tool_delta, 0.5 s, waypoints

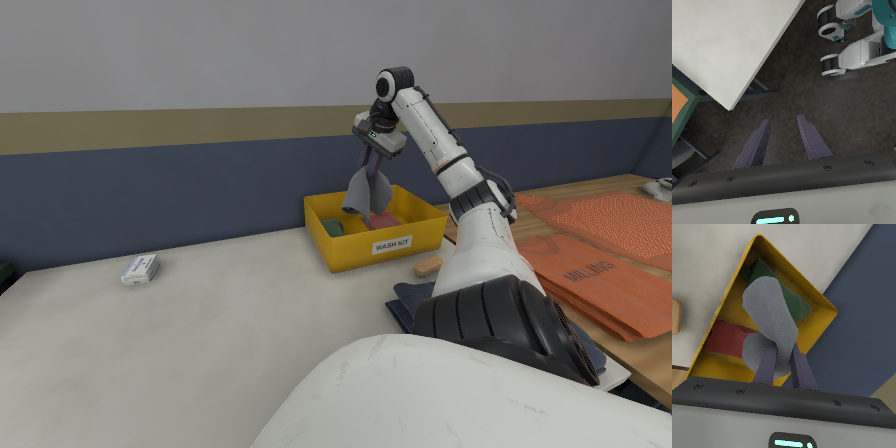R 81 227 694, -15 89 42, -67 -40 62, 22. L -398 239 -258, -10 98 15, 91 15 -40, 51. Base. Head -66 29. Camera 460, 0 48 88, 100 0 0

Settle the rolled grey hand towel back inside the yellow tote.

R499495497498499540499 B500500500
